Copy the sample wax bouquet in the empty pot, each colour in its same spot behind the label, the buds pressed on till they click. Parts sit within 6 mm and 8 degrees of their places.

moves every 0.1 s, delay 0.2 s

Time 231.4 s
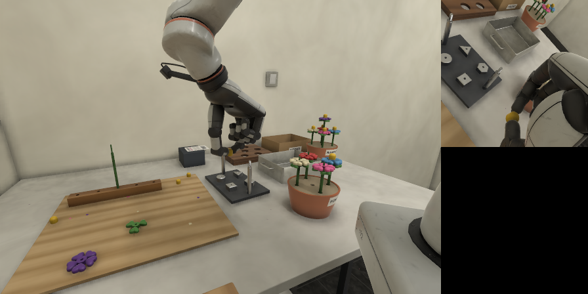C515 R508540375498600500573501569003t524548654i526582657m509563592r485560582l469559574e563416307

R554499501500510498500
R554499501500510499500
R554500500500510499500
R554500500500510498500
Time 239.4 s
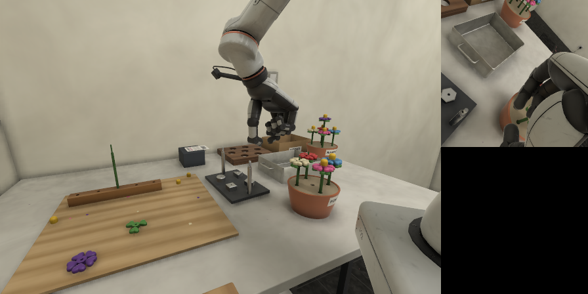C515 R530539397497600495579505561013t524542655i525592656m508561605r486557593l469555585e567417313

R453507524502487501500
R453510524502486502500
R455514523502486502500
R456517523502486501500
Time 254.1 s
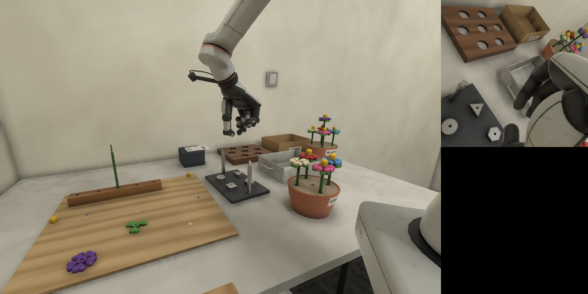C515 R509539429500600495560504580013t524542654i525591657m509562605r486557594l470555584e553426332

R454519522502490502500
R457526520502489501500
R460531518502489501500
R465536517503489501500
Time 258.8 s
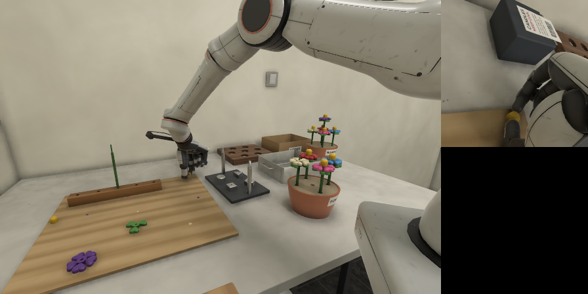C515 R464587449500600500523500597003t525548654i526583657m509563591r485559582l469558574e524468354

R503478498498497499500
R506475496496494498500
R509472495495493497500
R511470494495492497500
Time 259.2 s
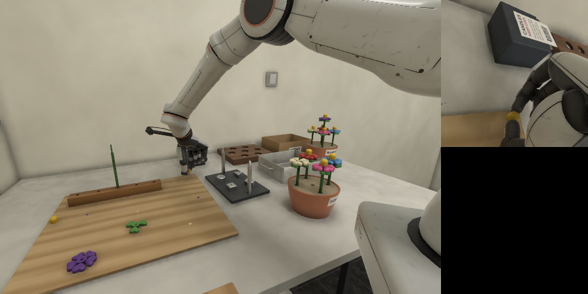C515 R464582449501600499521501598003t525548654i526583657m509563591r485559582l469558574e525464353

R513468492495492497500
R515467490495492497500
R516467490494491497500
R517467490494490497500
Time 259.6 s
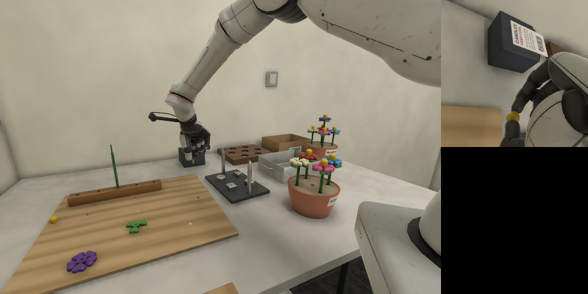C515 R469569446506600493510507599003t525548654i526583657m509563591r485559582l469558574e530454351

R517468490494490498500
R518469489494489498500
R519470488493488498500
R519471487493487498500
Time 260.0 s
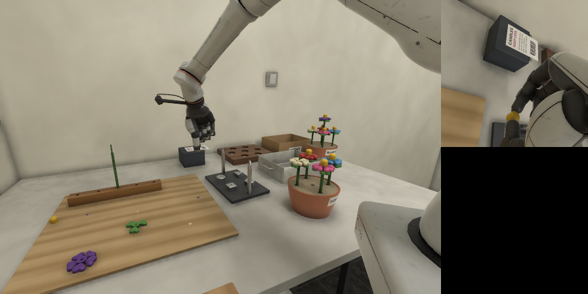C515 R476555442511598487496514599003t525548654i526583657m509563591r485559582l469558574e538444347

R522474486493486498500
R523477485493485499500
R524480485493485499500
R525482484493484500500
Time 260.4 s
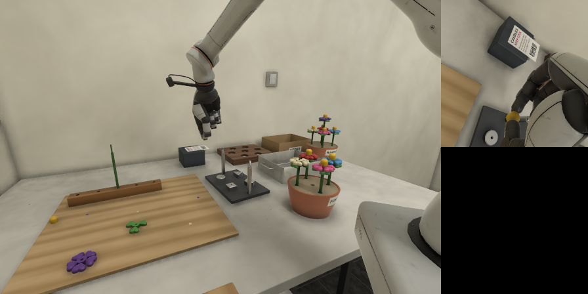C515 R486543436518597481477523595003t525548654i526583657m509563591r485559582l469558574e546435342

R527485483493483500500
R528487482493483501500
R529490481493483502500
R530493481494483502500
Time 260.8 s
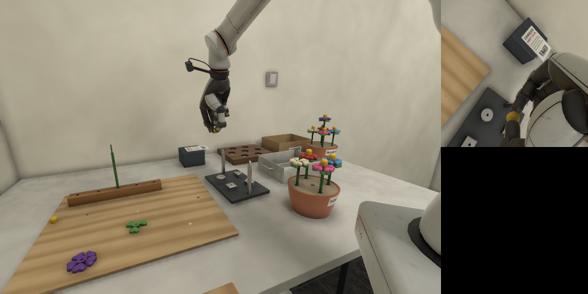C515 R497535429524595478454531583003t525548654i526583657m509563591r485559582l469558574e555429338

R531495480495484503500
R531497480495484504500
R533498479496485504500
R533499478496486505500
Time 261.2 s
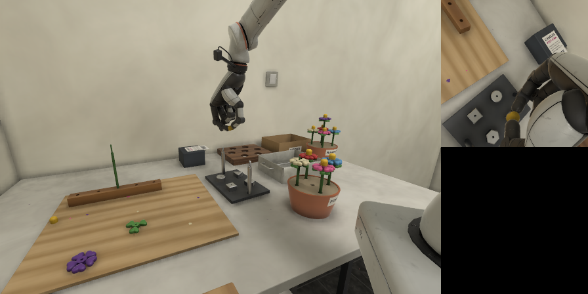C515 R510532422527594478434535566003t525548654i526583657m509563591r485559582l469558574e563423332

R533499478497487506500
R533499479499488506500
R532500479500490506500
R531501479500492506500
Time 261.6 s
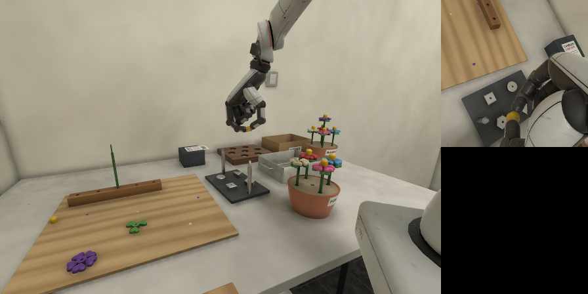C515 R524532413524595480418531548003t525548654i526583657m509563591r485559582l469558574e571419326

R530501480501493506500t502504498i500497499r500501499
R528502481502493506500
R526503483502494505500
R525504484503496505500
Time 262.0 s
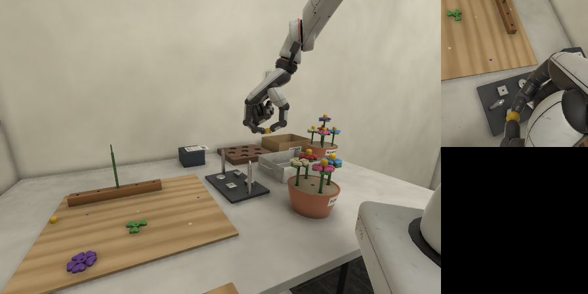C515 R537532405517597486409521536003t525548654i526583657m509563591r485560582l469558574e577416317

R525506484503497505500
R524508483502498505500
R521509485502499504500
R517509488503498504500
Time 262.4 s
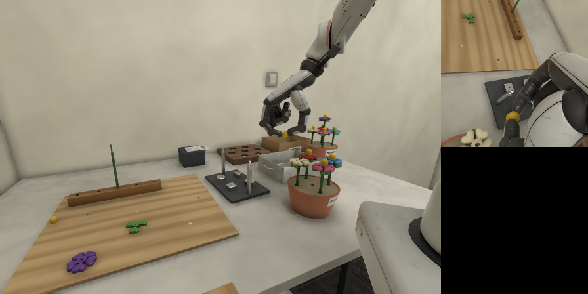C515 R550534398508599493405510530003t526549654i526583657m509563591r486560582l469558574e581415308

R513509491504497504500
R508508494504497503500
R504505497t499503499
R501501499
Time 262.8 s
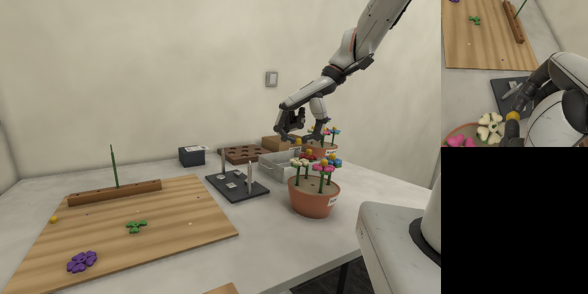C515 R556538394501600498404501528003t526549654i526583657m509563591r486560582l469558574e582414307

hold
hold
hold
hold
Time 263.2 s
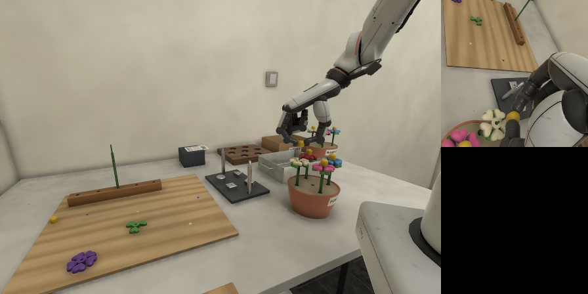C515 R557539393500600500404500526003t525549654i526583657m509563591r486560582l469558574e582414307

R500500500
hold
R499500500
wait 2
R500500499
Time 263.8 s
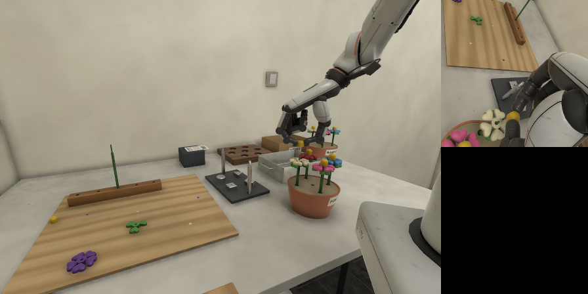C515 R556539393500600500404500526003t525549654i526583657m509563591r486560582l469558574e582414307

R500503498
R500507495
R499511494
R499514496
R500514498
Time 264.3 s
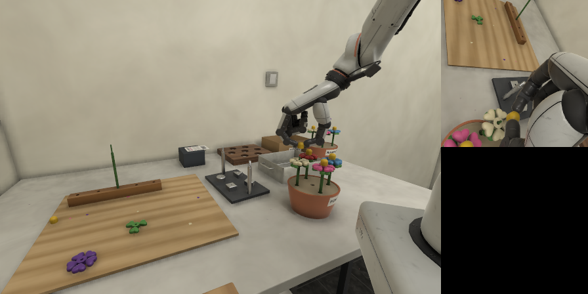C515 R557541393500600500404500526003t525549654i526583657m509563591r486560582l469558574e582414307

R500511499
R500506500
hold
R499500499
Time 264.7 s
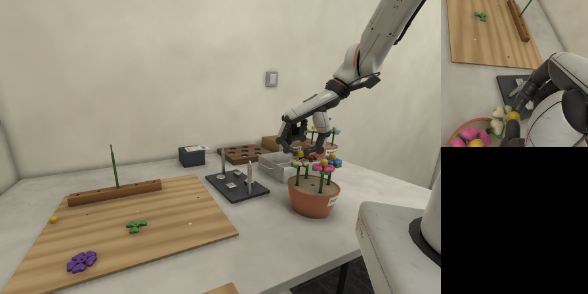C515 R556546392500600500404500526003t525549654i526583657m509563591r486560582l469558574e583415311

hold
hold
R500501500501500499500t501504499i501495498m500500501
R500502500502500498500t501508497i502492496l501500501
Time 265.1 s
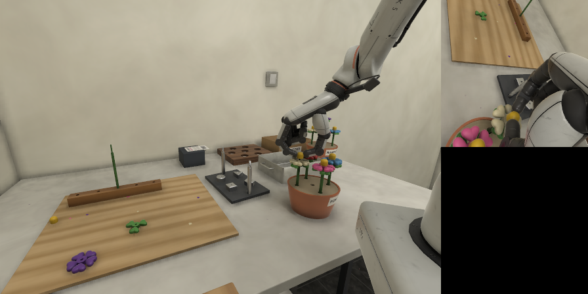C515 R556547391500600500404500526003t525549654i526583657m509563591r486560582l469558574e583415311

R500505499501500498500t501512495i502489494m500501500l501500500
R499506499501499498500m500501499r500501499l500501499
R499507500i501489495m500501498r500501498
R500508499500500499500
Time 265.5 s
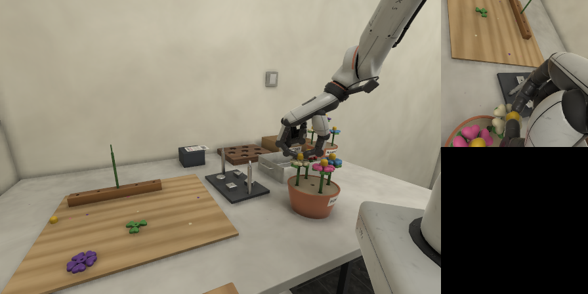C515 R556549392502600501404502527002t525549654i526583656m509563592r486560582l469558574e583415311

R500508499500500495500l500500499
R499506499500500491500t501511497i502489496m500500499
R500501499500500495500
R501497499499500500500
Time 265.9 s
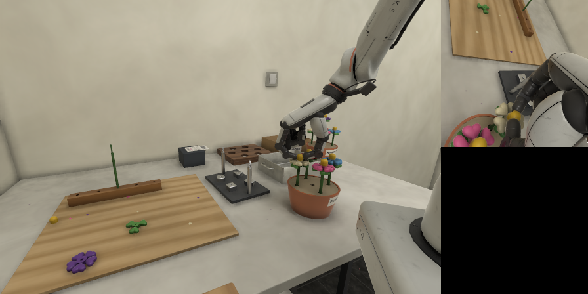C515 R556550392506600502404505526002t525549653i526582655m509564590r486561580l469559573e582415311

R501494499
R501492500500500501500
R500493500
hold
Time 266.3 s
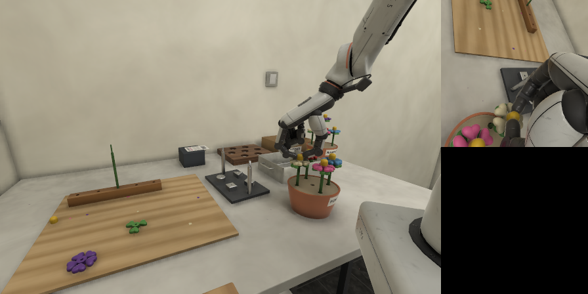C515 R557548392509600501404509526002t525550654i526583657m509564589r486561580l468559572e582415309

hold
hold
R500503499
R500506499t501509496i501491496
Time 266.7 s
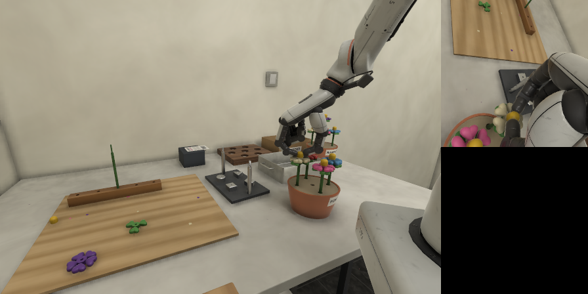C515 R556547392508600501404508526002t525550654i526583657m509564589r486561580l468559572e582415308

Rt500503499i500497499
Rt500499500i500501500
Rt500499500
Rt500498500i500502500
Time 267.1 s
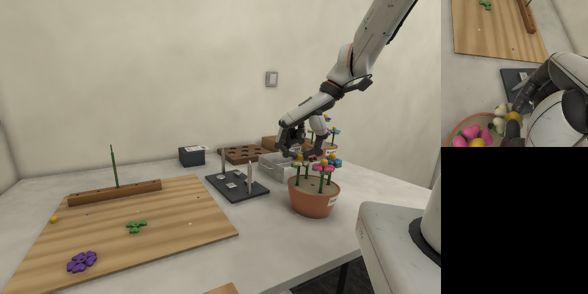C515 R557548392509600501404508526004t525548655i525584657m509564589r486561580l468559572e582415309

R500500500t500498500i500502500
Rt500497499i500503499
Ri499503500m500499502r500499501l500499501
Rt500499500i500502500m500499508r500499502l501498505
Ri500501500m500499508r500497509l501498504
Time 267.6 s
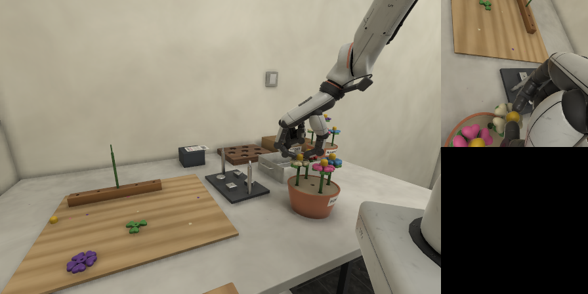C515 R557548392509600501404508526007t525546655i525586657m509564589r486561580l468559572e582415309

Rm500500509r500497507l501498508
Rm500500508r500499503l501499505
Rm500498506r500498504l500500504
Rm500499504r500499504l501500502
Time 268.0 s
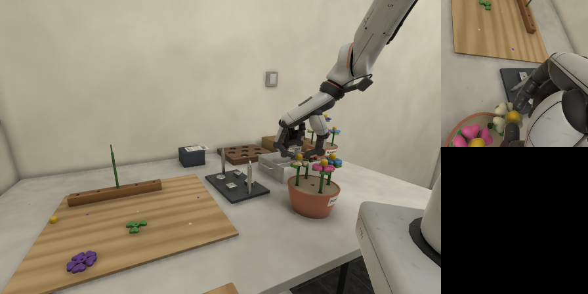C515 R557548392509600501404508526009t524545655i525588657m509563599r486557588l469556579e582415309

Rm500500502l501500502
R500498499r500500503l501500502
R500493499r500501502l500500502
R499485500m500500501r500501502l500499502
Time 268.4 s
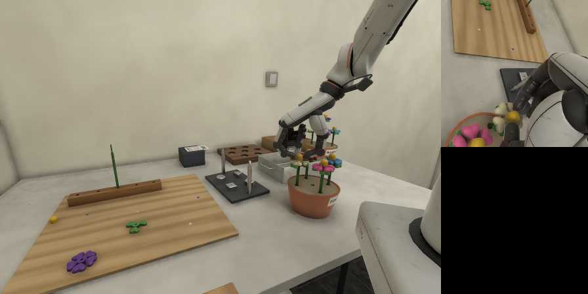C515 R557548392509600501404508526008t524545655i525588657m509561604r486556591l470556582e582415309

R493474501
R484467502
R469472505
R455482508499499501500
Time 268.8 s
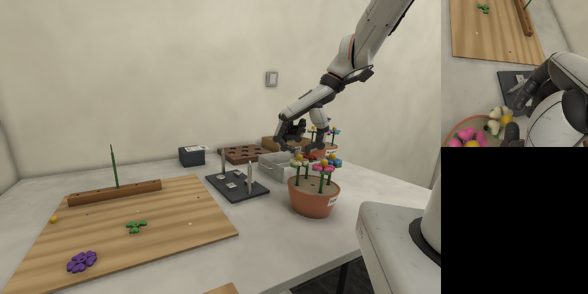C515 R555542392508600502404508526008t524545655i525588657m509561605r486557594l469555585e582414304

R447491509500499502500
R445496508500500503500
R445498508500500504500
R446499509501500504500
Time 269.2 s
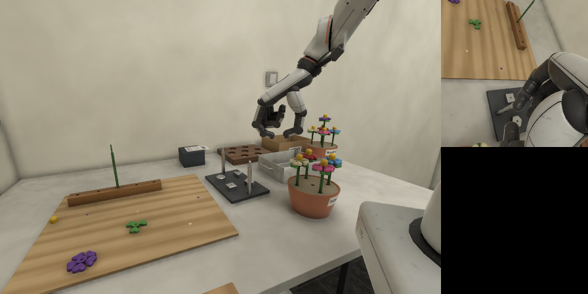C515 R538533394508600501404508525008t524545655i525588657m509561605r486557594l469555585e580414303

R446500509
R446500508501500503500
R446500508501499504500
R446500508
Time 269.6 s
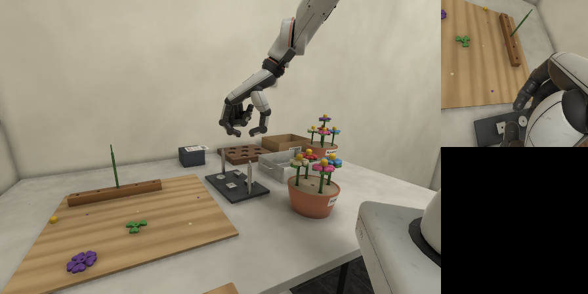C515 R514532397506600500403506525008t524545655i525588657m509561605r486557594l469555585e576415311

R446500508501500504500
R446500508502500504500
R447500508502500504500
R446500509501500504500
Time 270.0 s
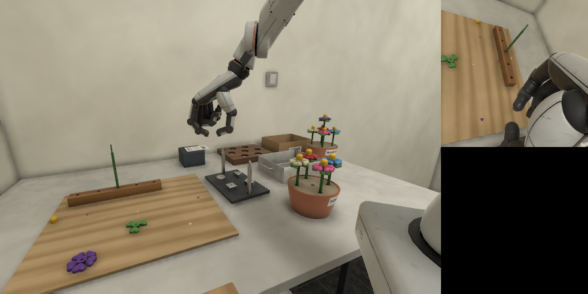C515 R489533401503600500403503525008t524545655i525588657m509561605r486557594l469555585e568418320

R447500509501500504500
R446500509
R447500508501500503500
R447500508501500504500
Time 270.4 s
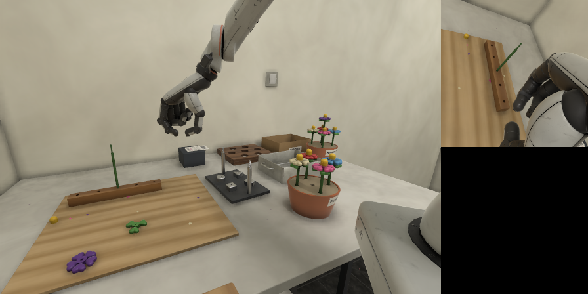C515 R465533404500600501403500524008t524545655i525588657m509561605r486557594l469555585e557423328

R447499509501500504500
R446499509501500504500
R446500509
R447500508502500504500
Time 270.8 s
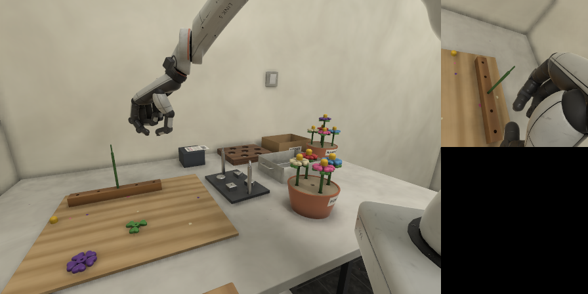C515 R441533407498600501403498524008t524545655i525588657m509561605r486557594l469555585e544432335

R451500508
R456500507501499503500
R468501506501500503500
R481500504501500503500
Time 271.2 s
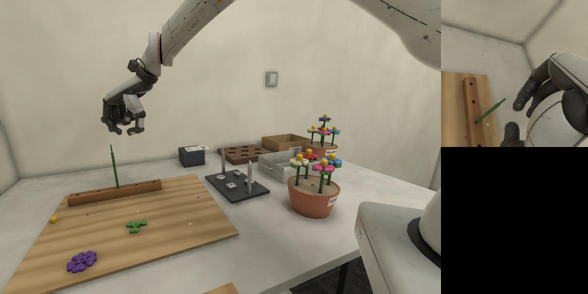C515 R418532410496600501403495524008t524545655i525588657m509561605r486557594l469555585e531445341

R492499502
hold
R501500500
hold
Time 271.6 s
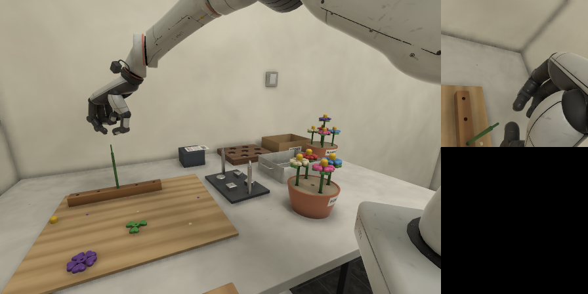C515 R408532411494600501403494523008t524545655i525588657m509561605r486557594l469555585e524453344

hold
hold
R502500500
hold
R502499500
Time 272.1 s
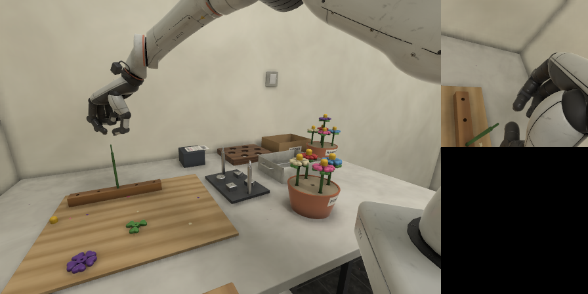C515 R408533412493600502403493523008t524545655i525588657m509561605r486557594l469555585e525453344

hold
hold
hold
R500505497
R499512495
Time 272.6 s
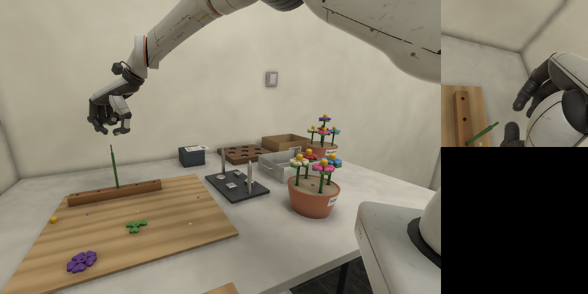C515 R408533412493600502403493523008t524545655i525588657m509561605r486557594l469555585e525453344

R499521495
R500527496
R501530497
R501526499
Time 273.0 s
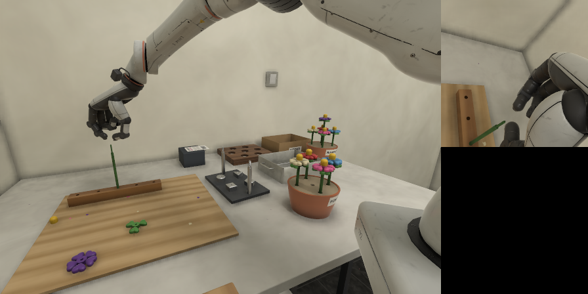C515 R407538411493600502403493523008t524545655i525588657m509561605r486557594l469555585e524454344

R501520499
R501512499
R501505499
hold
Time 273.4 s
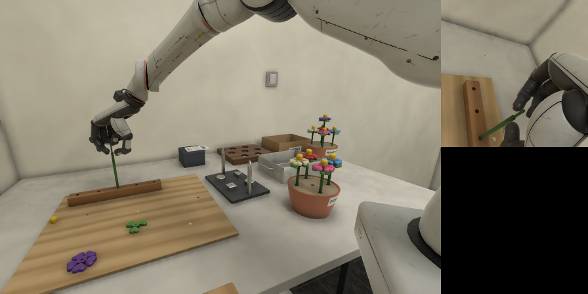C515 R407550410493600501403493523008t524545655i525588657m509561605r486557594l469555585e522457345

hold
Rt500503500i500497500
Rt500505500i500495500
Ri500495500
Rt500503500i501494500
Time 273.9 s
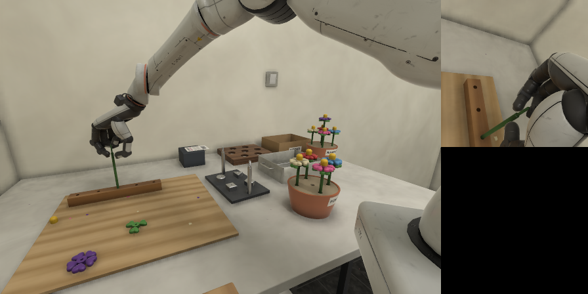C515 R407552410493600502403493523006t525546655i525587657m509561605r486557594l469555585e522457345

Rt500502500i501494500
Rt500503500i501494500
Rt500503500i501494500
Rt500504500i501494500
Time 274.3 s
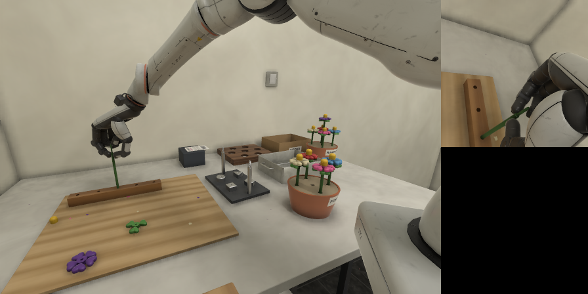C515 R407552410493600502403493523000t525550655i526581657m509561605r486557594l469555585e522457345

Rt500500499i500498498
Rt500503498i500497497m500500496r500501496l501501497
Rm500499495r500500496l501501496
Rt501505498i501496498r500500496
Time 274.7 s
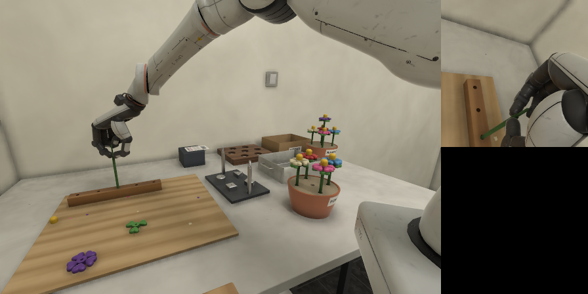C515 R407552410493600502403493523000t524552655i527577658m509561605r486557594l469555585e522457345

Rm500500495r500500496l501501496
Rm500500495r500500496
Rr500501496l500501497
Rm500500496r500501496l500501497
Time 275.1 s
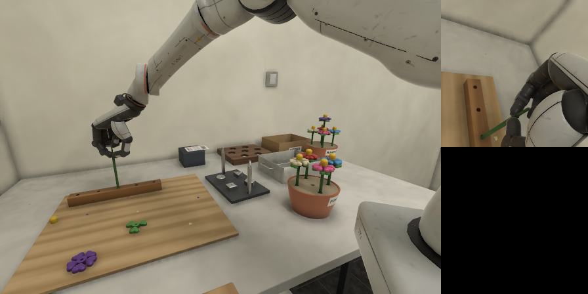C515 R407552410493600502403493523000t525552654i527577657m509561599r486557588l470557579e522457345

hold
R500498500m500501497r499501497l500501497
R500498499
Rm500502498r499502498
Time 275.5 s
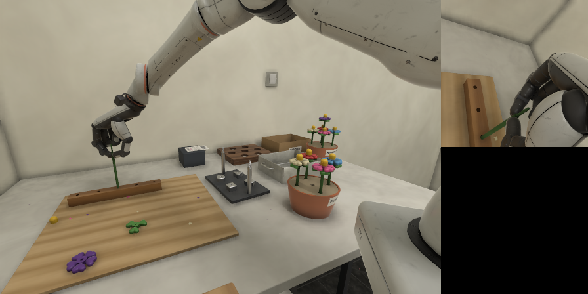C515 R407552410493600502403493523000t525552654i527577657m509561594r486558584l470558576e522457345

hold
hold
R501492500
R501485500
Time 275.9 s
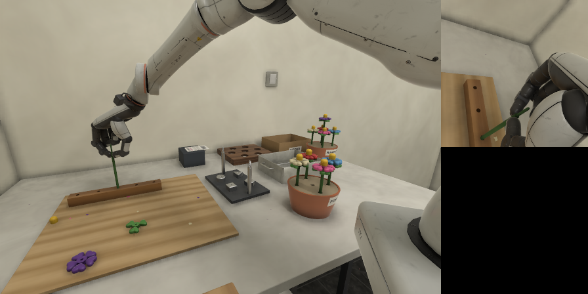C515 R407552410493600502403493523000t525552654i527577657m509563592r485560582l469559574e522457345

R502474499
R504468499
R513464498
R524466496
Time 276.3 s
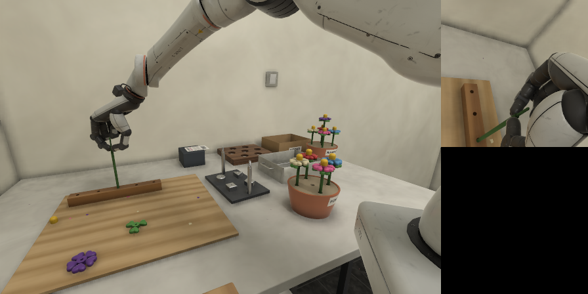C515 R407544410492600502403492523000t525552654i527577657m509563592r485560582l469559574e523455344

R534466495
R540467494
R543467493499501499500
R543467493
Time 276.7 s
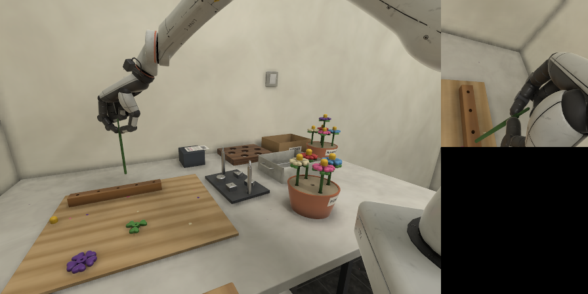C515 R419529409492600502403491523000t525552654i527577657m509563592r485560582l469559574e531443340

R543467493
R544468494
R545470493
R546472493
